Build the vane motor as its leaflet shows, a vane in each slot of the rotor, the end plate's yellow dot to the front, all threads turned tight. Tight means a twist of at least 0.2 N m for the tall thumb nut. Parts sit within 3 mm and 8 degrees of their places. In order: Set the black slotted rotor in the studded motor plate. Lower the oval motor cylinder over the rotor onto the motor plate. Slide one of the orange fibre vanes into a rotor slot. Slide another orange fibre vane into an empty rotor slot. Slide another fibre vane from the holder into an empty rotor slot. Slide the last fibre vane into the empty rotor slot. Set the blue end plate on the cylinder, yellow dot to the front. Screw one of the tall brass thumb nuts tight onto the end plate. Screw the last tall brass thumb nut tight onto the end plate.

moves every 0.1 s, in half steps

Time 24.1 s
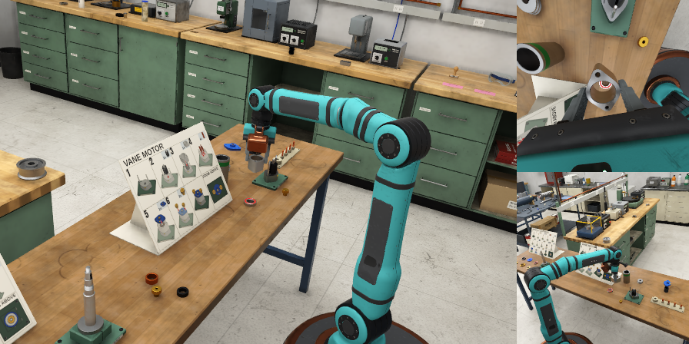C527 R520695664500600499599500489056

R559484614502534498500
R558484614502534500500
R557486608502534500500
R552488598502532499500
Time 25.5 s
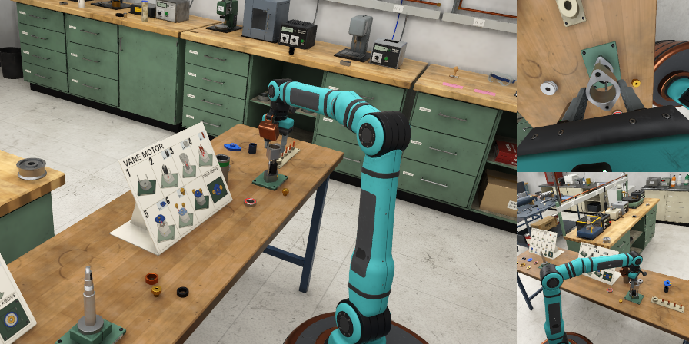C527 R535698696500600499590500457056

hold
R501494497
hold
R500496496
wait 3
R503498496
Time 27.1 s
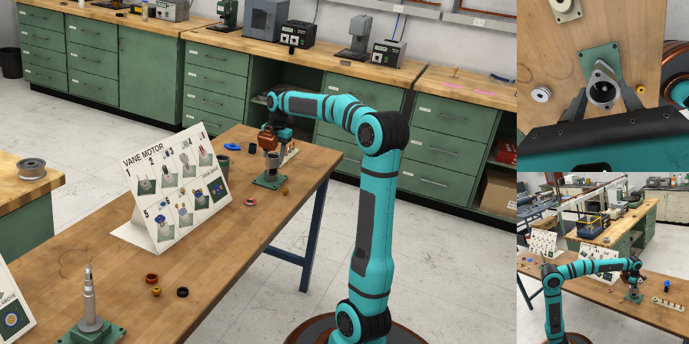C527 R536709696500600499590500457056

R501538497
R501530497
R501522497
R501510497
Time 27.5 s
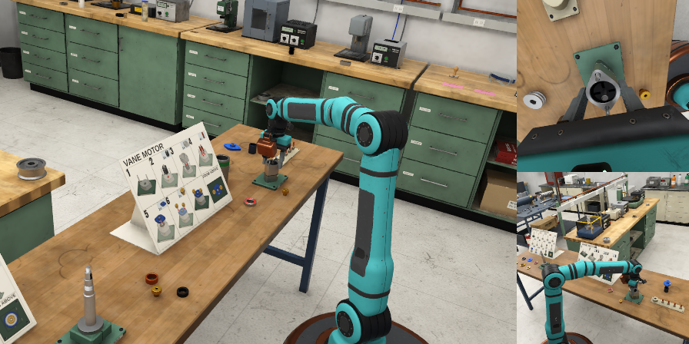C527 R536715696500600499590500457056

hold
hold
R501498497502500499512
hold
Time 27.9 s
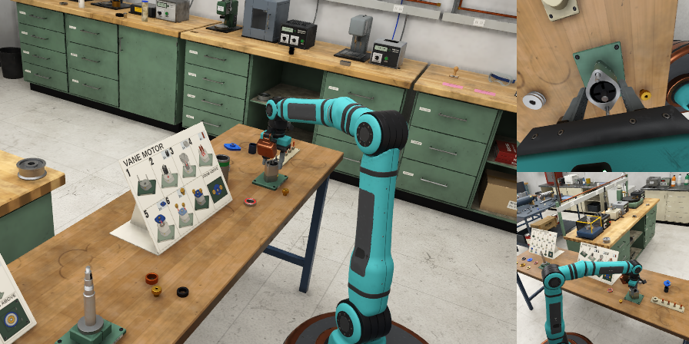C527 R536715696500600500590500457065

hold
hold
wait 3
R502490499
R502480499
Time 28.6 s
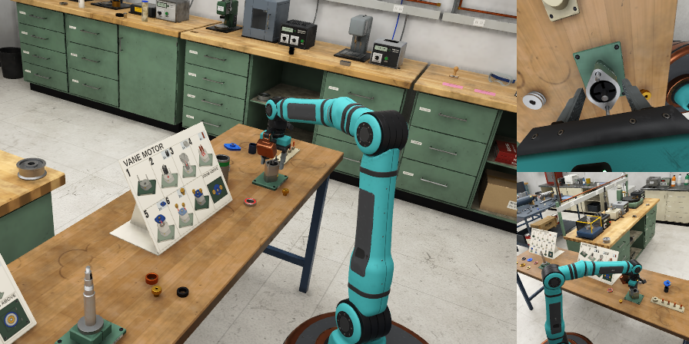C527 R536715696501600500590500457068

R502454499
R502432499
R503420501
R504426509500500500460
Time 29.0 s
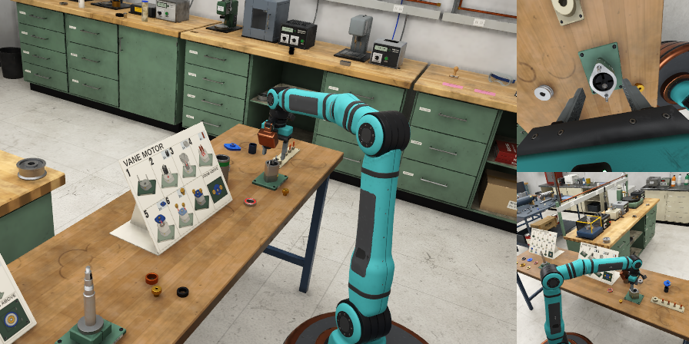C527 R536703697500600500590500457066

R510452531500500500460
R515480555500500500463
R522506583
R528518600
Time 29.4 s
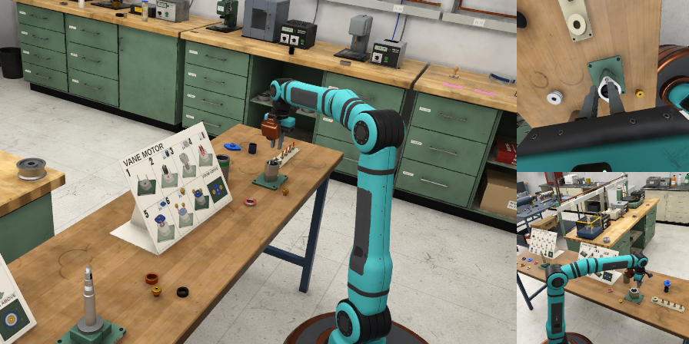C527 R538700708500600500590500457018

R531524611
R532524613
R532522613
R531522611
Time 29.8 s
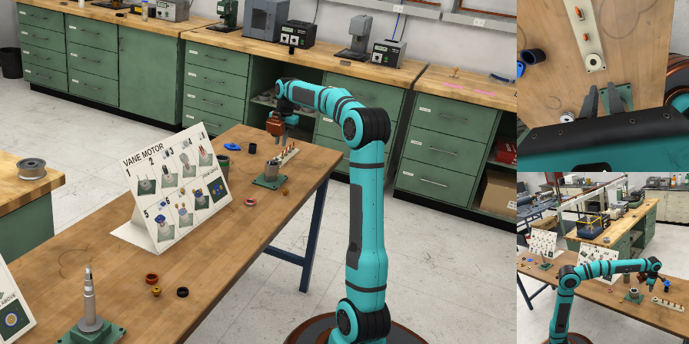C527 R544705729500600500590500457018

R529522606
R525522594
R519526566
R513532540
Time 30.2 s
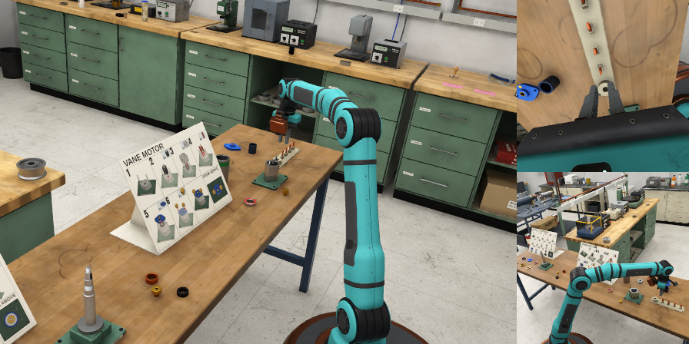C527 R548710745500600500590499457018

R508532516
R504530505
R502518499
hold
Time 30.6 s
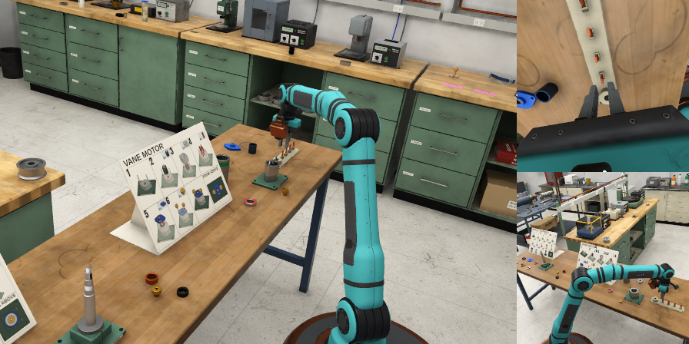C527 R549715747500600500590500457018

hold
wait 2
R501508497
R502518499
R500526500
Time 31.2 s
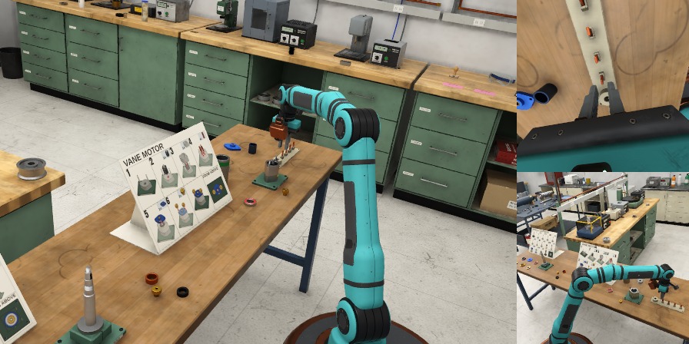C527 R549717747500600500590500457018

R500524500
hold
R501504497
hold
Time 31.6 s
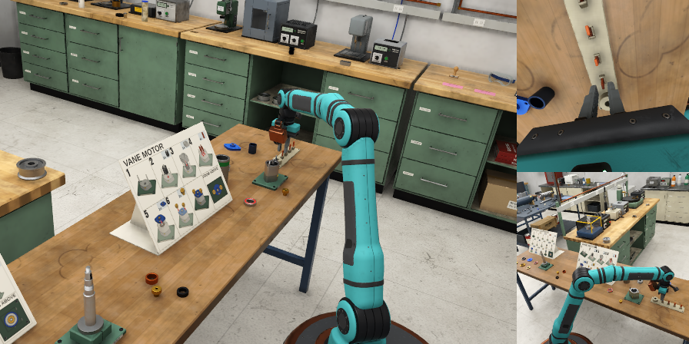C527 R548721747500600500590500457018

R504498498501500502482
hold
hold
R501496497
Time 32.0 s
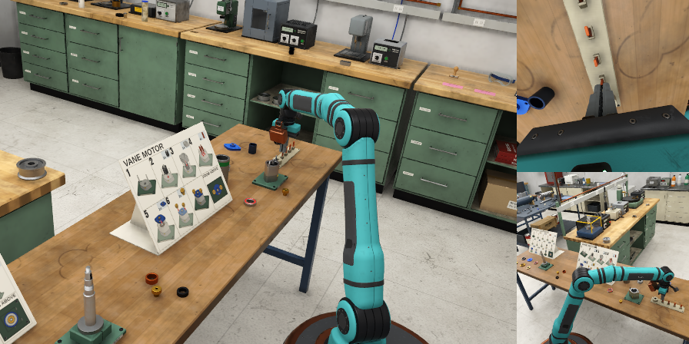C527 R549721747500600500590500457003

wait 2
R501488497
R501474497
R501446497
R501422497
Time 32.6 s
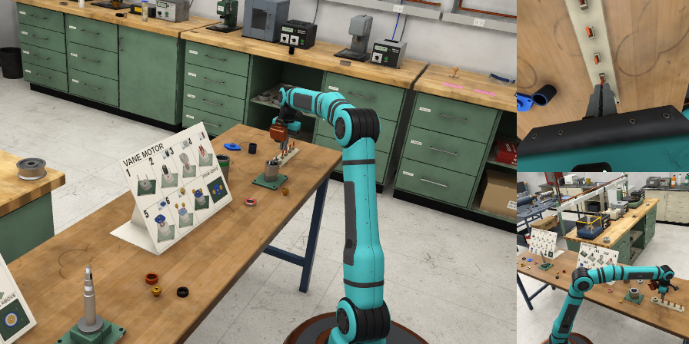C527 R549717747500600500590500457003

R498412492500506500500
R495420480500516500500
R485440452500542500500
R478456424500568500500
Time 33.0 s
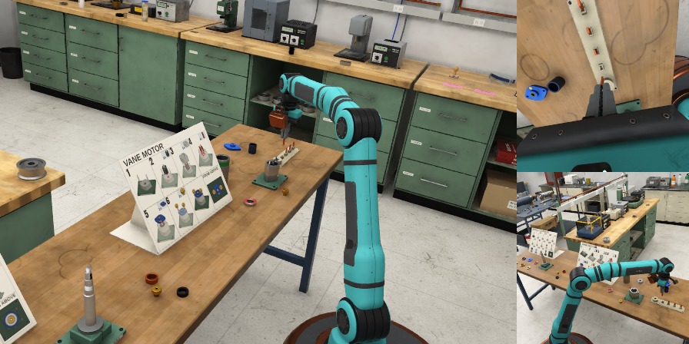C527 R547703743500600500585500447003

R469466397500590500500
R464470385498602501500
R462472378499608501500
R463472378499610502500
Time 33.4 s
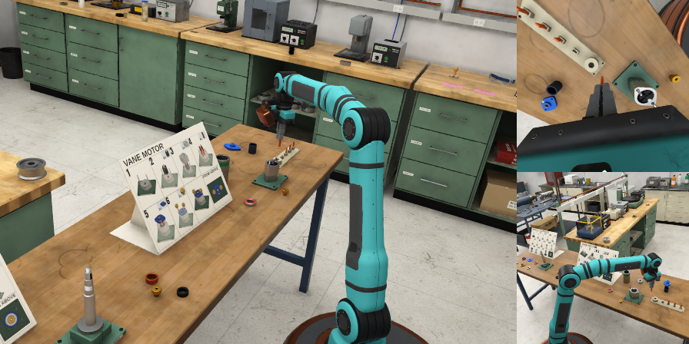C527 R541698724500600500539500408003

R463472378500610500500
R463472383500606500500
R469480400500590500500
R477490424500568502500
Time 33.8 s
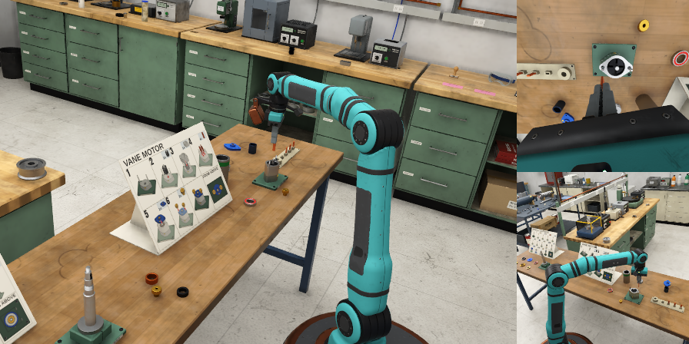C527 R534693703501600500475501403003

R486516456499540502500
R494540479498518501500
R499546494500506500500
R501536497
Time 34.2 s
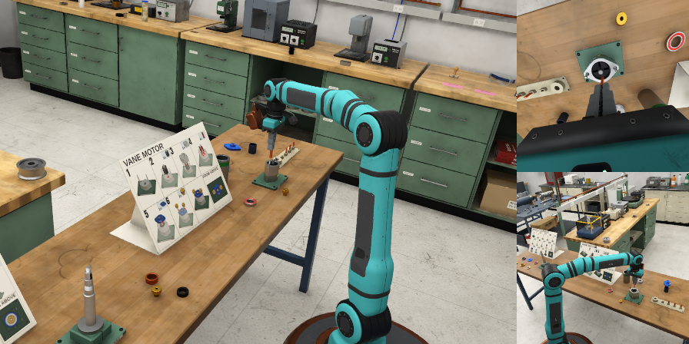C527 R532699698500600500457500410003

R503518496
hold
hold
hold
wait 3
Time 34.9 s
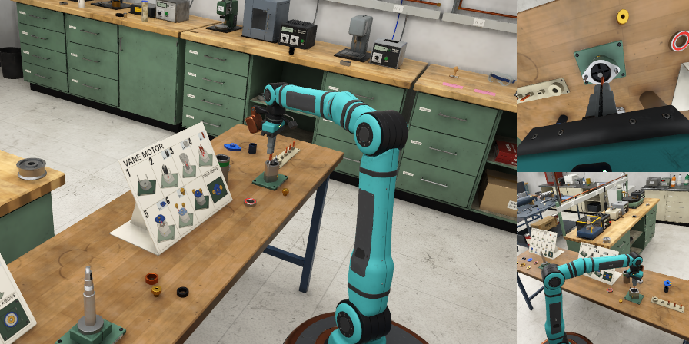C527 R532702697500600500457500410003

R502500499500500500509
R500506500499500498500
R500514500
R501522497501500497500
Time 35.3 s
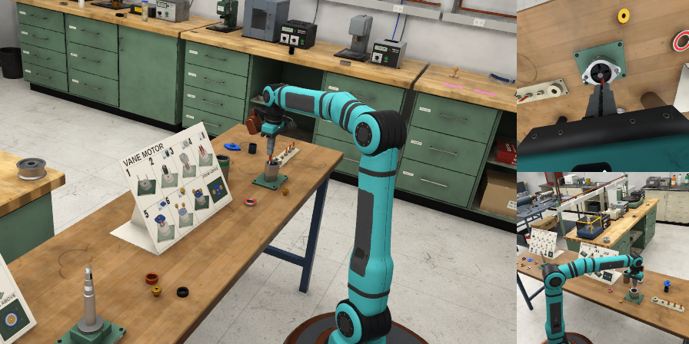C527 R532704698501600500457500410004

R503530496501500497500
R503534496
R502532499500500500509
R502524499
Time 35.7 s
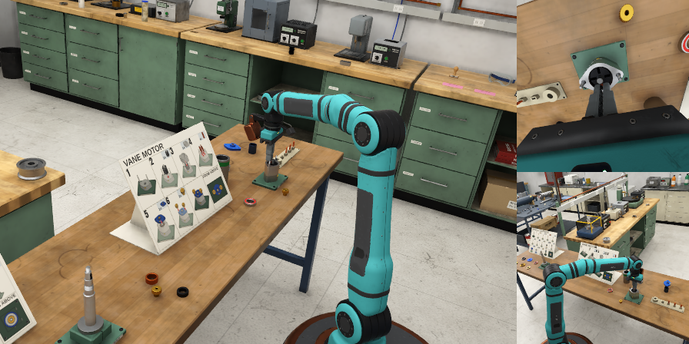C527 R532710698502600500457501410004

R504514498
hold
hold
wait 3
R501496497500500500510
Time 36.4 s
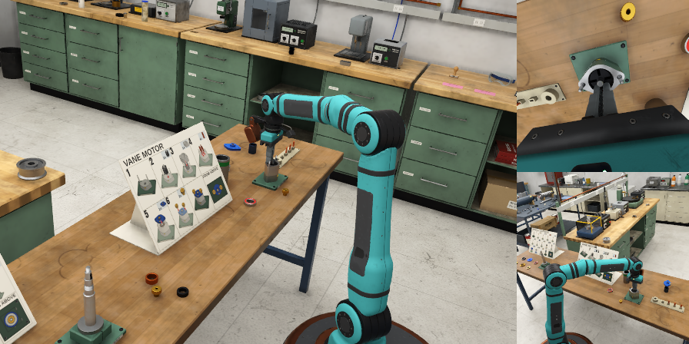C527 R532711698502600500457501410004

R501496497500500500509
hold
hold
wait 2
R501488497
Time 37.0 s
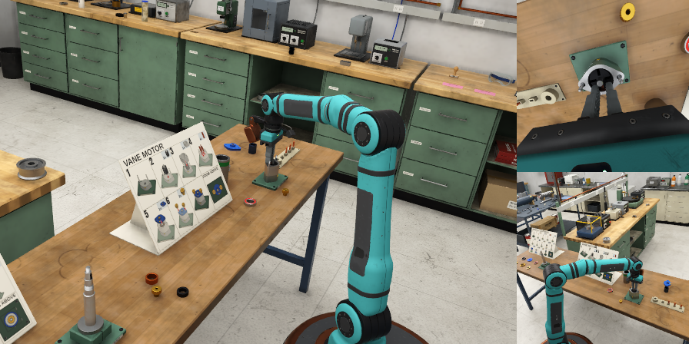C527 R532711698502600500457501410013

R502476499
R502452499
R503434501500498500500
R507434514500486500500
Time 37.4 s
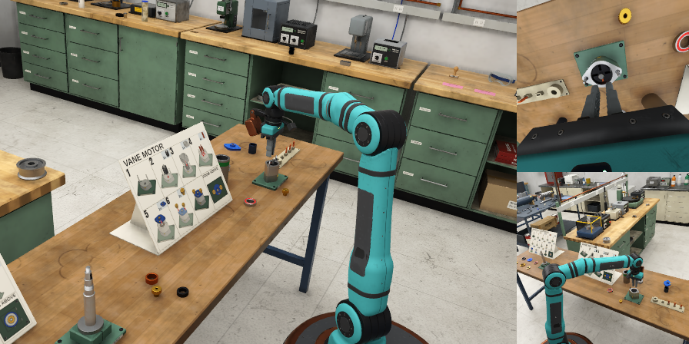C527 R532703698502600500458501409013

R514452535500472500505
R525482567500450500500
R535504592498432501500
R542518609498418501500
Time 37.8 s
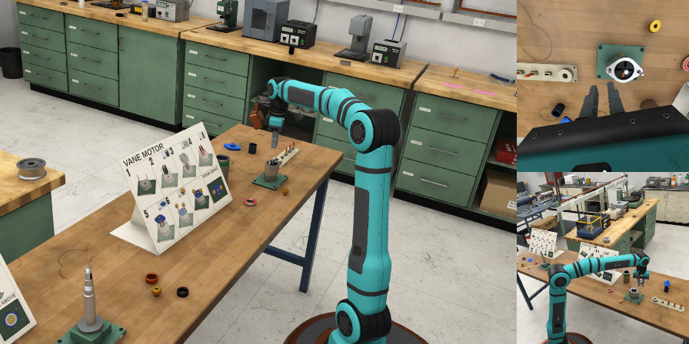C527 R537700711501600500490500400018

R545520614498414500500
R545520617500410502500
R545520618500410502500
R546520619501410502500
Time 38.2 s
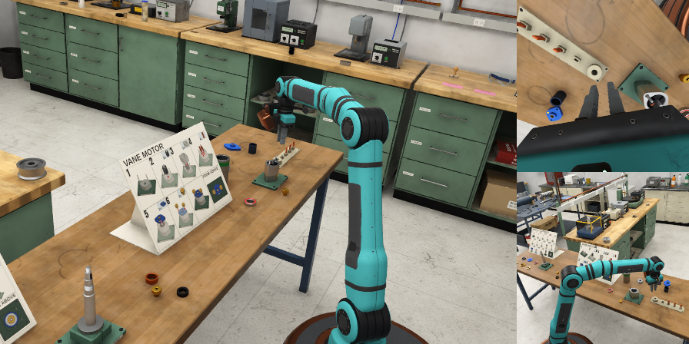C527 R545704733500600499545499411018

R544520618502410501500
R542520612502414501500
R539520601500422500500
R530524576500440500500
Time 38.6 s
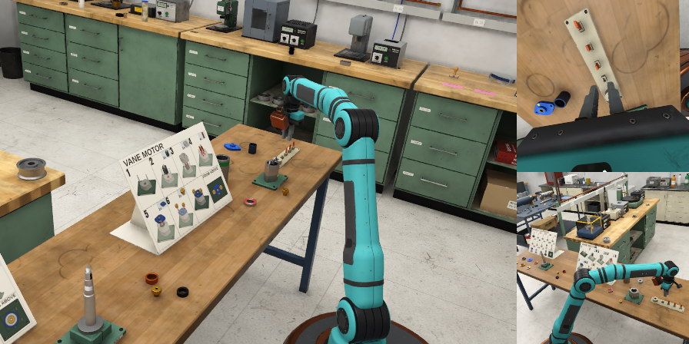C527 R552708753500600499584500446018

R521530549502460499500
R510532522
R505530506
R502520499
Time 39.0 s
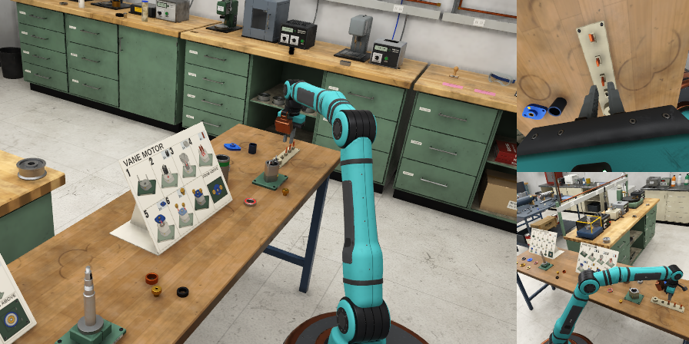C527 R554715758500600500590500457018

hold
hold
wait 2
R502508499
R502518499
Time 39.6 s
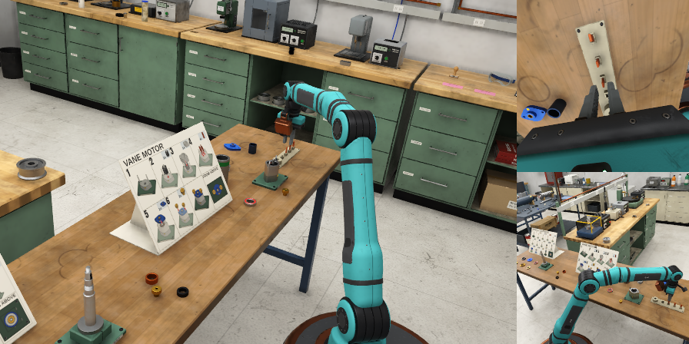C527 R554716758500600500590500456018

R502524499
R502522499
R502514499501498502500
hold
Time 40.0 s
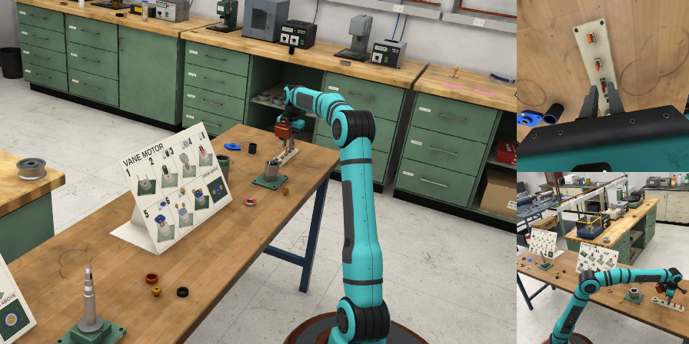C527 R554721758500600500590500457018

hold
hold
R501496497500500500482
hold
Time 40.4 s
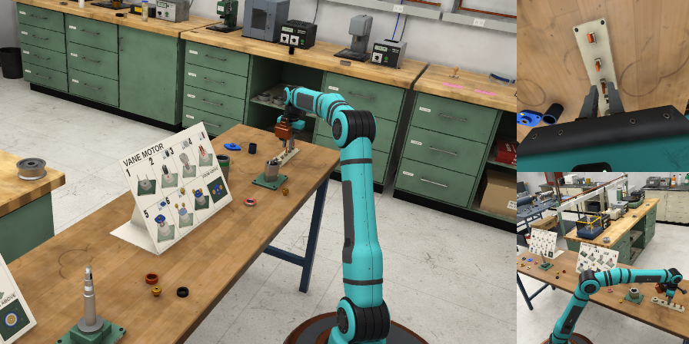C527 R554721758500600500590500457008

hold
hold
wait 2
R502488499
R502476499
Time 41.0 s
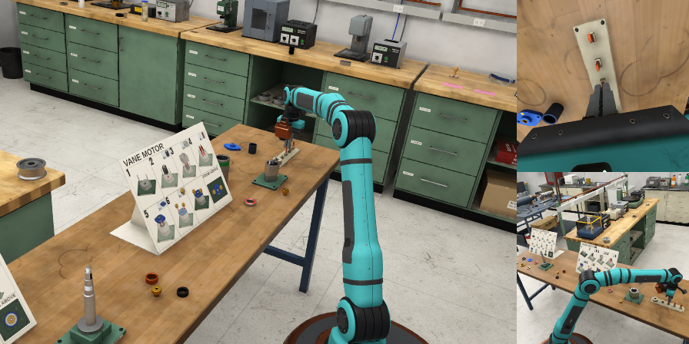C527 R554720758500600500590500457003

R502450499
R501426497
R500414491
R498418481
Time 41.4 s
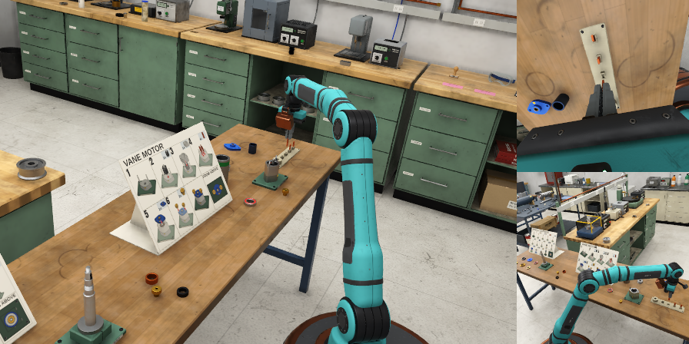C527 R554708758500600500590500457003

R490440456
R483458431
R474470404
R470472386
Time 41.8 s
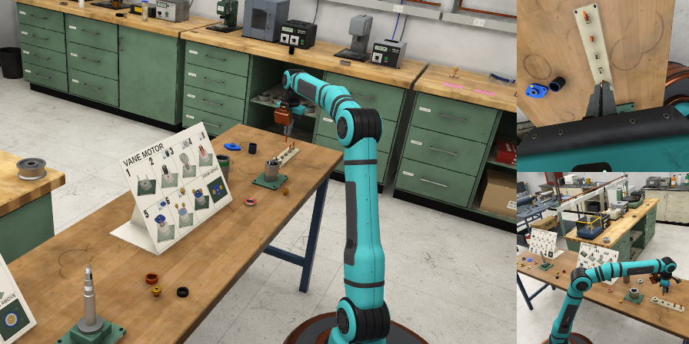C527 R550700745500600500590500457003

R470474377
R469474375
R470474377
R468476378
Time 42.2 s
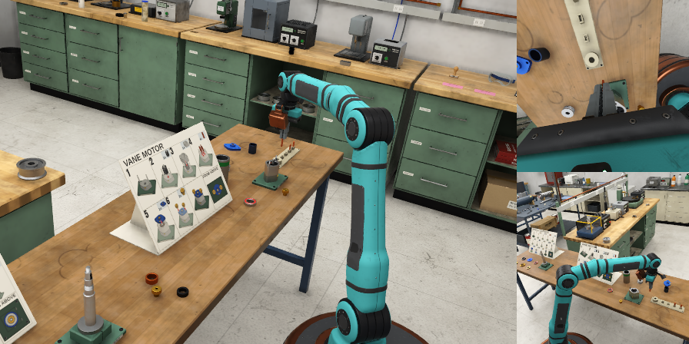C527 R544696722500600501590500457003

R469476378
R469478384
R477484405
R483496431
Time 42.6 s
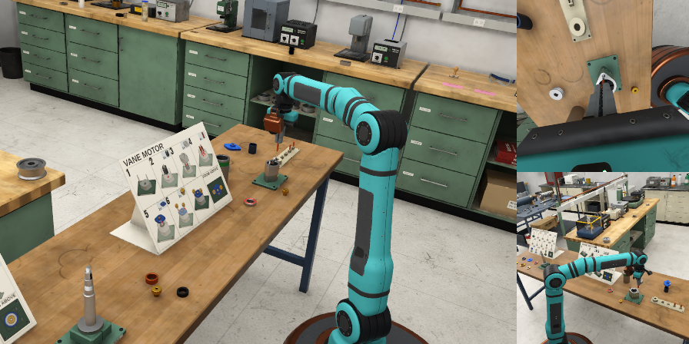C527 R539693703500600501590500457003

R490520460
R496540482
R501546493
R501534497
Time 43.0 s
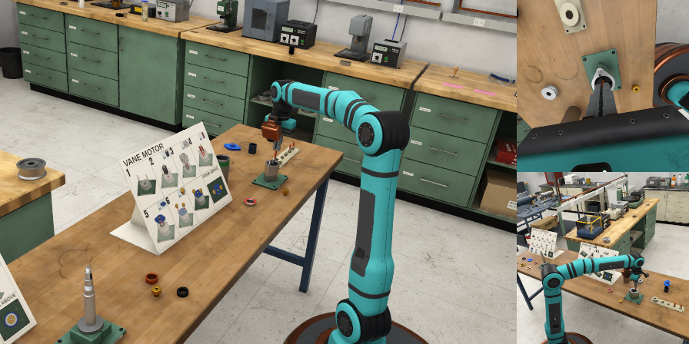C527 R538700700500600500590500457003

R503518496
R501504497500500500500
hold
hold
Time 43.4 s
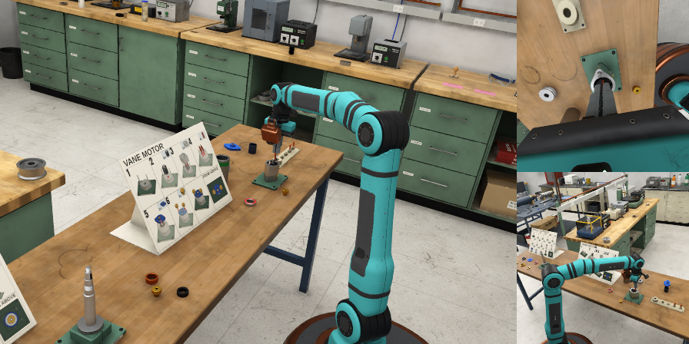C527 R538702699500600500590500457003

hold
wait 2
R502502499500500500509
R502506499
R502514499
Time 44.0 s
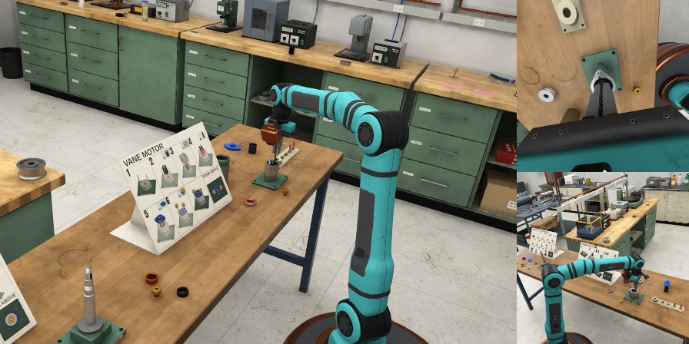C527 R538703700500600500590500457003

R502520499
R503530496
R503536496
R501532497501500502500
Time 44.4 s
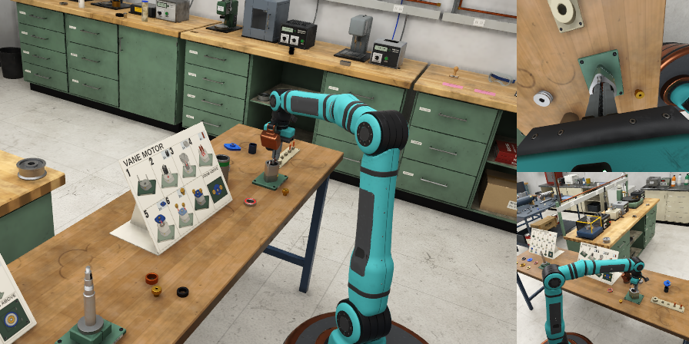C527 R538709700500600500590500457004

R501524497499500503509
R501512497
R501504497500500500500
hold
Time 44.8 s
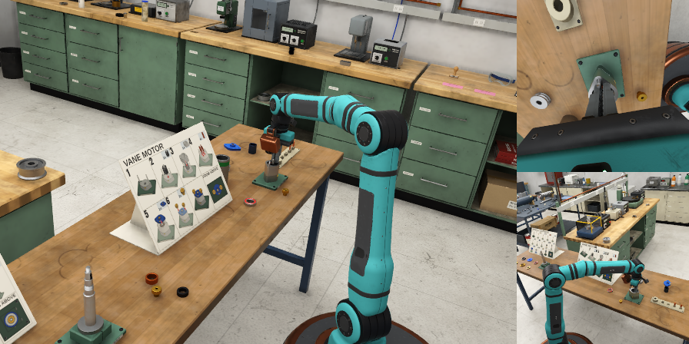C527 R538711699499600499590500457004

hold
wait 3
R502496499500500500510
R502496499500500500509
hold
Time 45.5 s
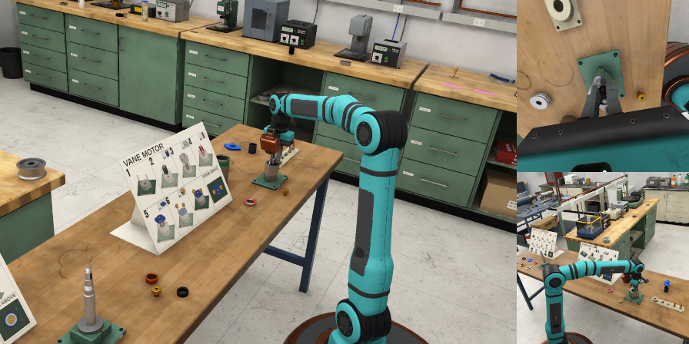C527 R538711700499600499590500457013

hold
hold
hold
hold
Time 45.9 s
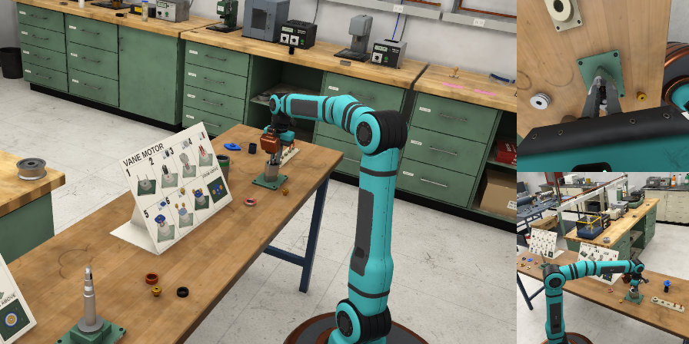C527 R538711700499600499590500457013

R501490497
R501480497
R501456497
R503436501
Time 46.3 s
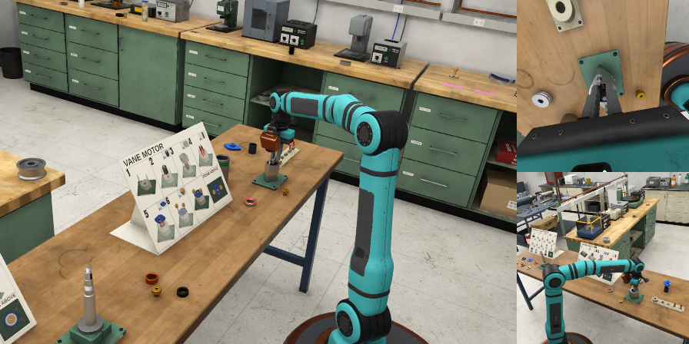C527 R538708700499600499590500457013

R507434510
R510448526500500500505
R519476553
R527498580
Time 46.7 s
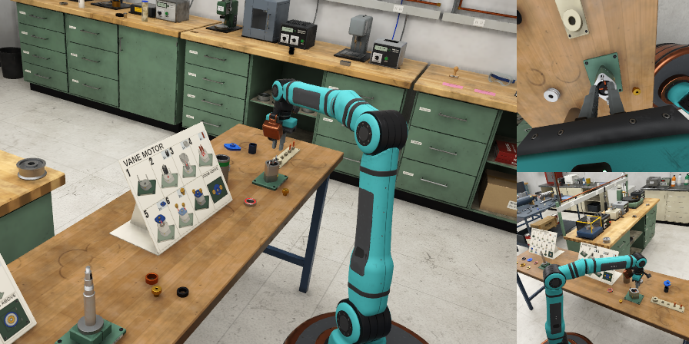C527 R539699704499600499590500457018

R533512602
R535516612
R536518613
R536518613
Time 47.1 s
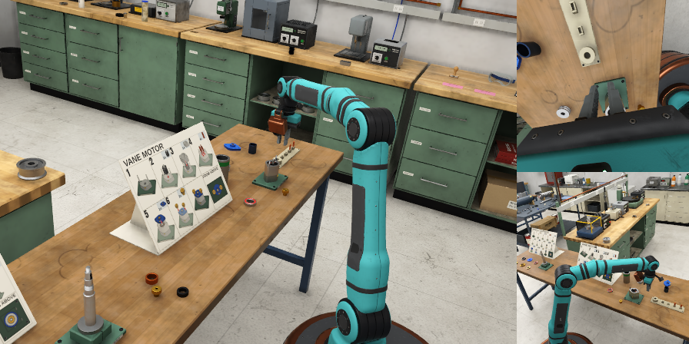C527 R545702724499600499590500457018

R536518613
R536516613
R536518613
R536518613504500498500
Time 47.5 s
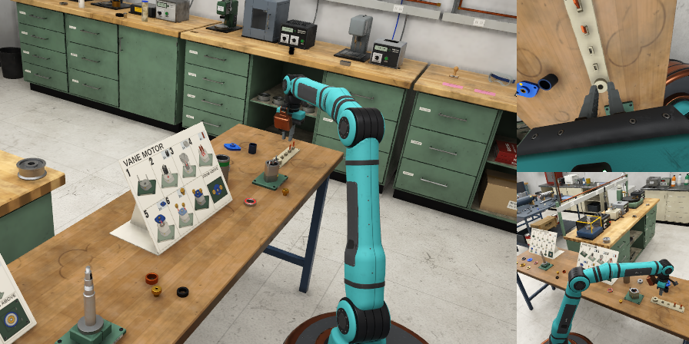C527 R552705745499600499590500457018

R533516606
R529516595
R523522567
R515530541
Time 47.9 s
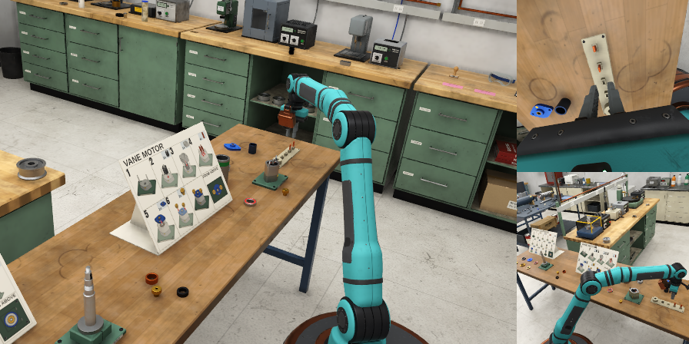C527 R557709763500600500590500457018

R506532517
R503528505
R502518499
hold
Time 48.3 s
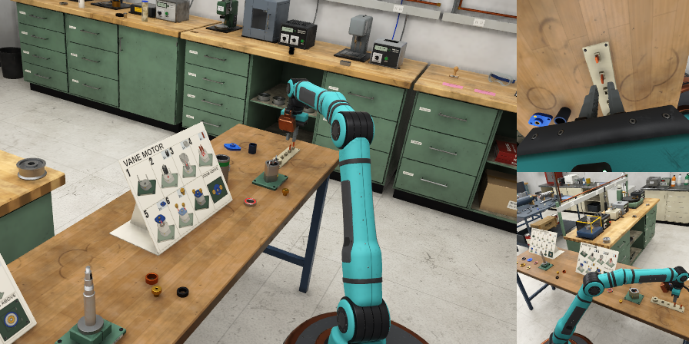C527 R558715766500600500590500457018

hold
hold
hold
R501508497
R501518497
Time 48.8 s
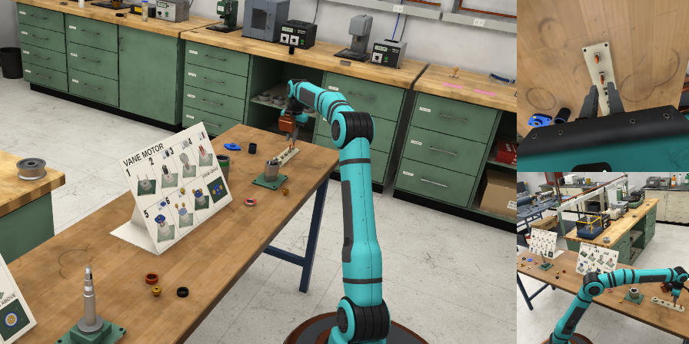C527 R558716766500600500590500457018

R502524499
R500524500
R502516499
hold
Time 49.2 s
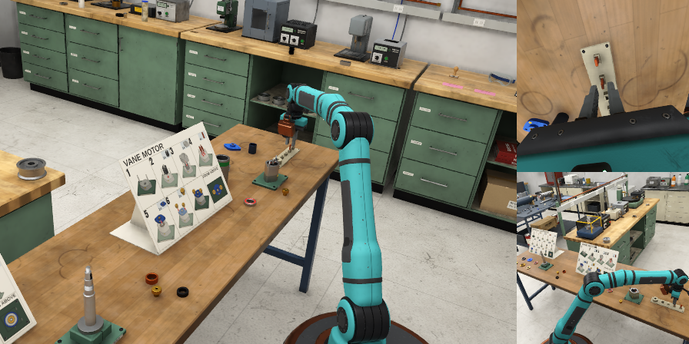C527 R558721766500600500590500457018

hold
hold
R501496497500502500482
hold
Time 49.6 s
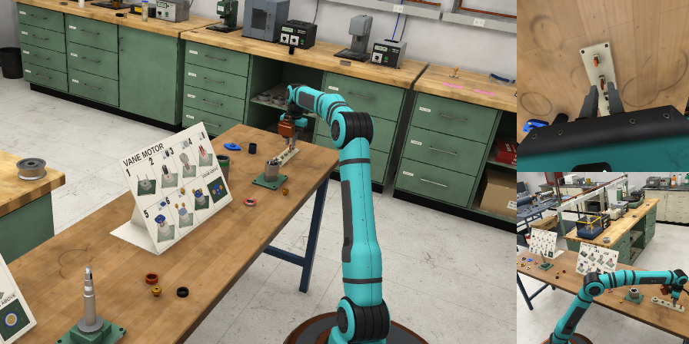C527 R558721766500600500590500457008

hold
hold
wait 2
R502488499
R502474499
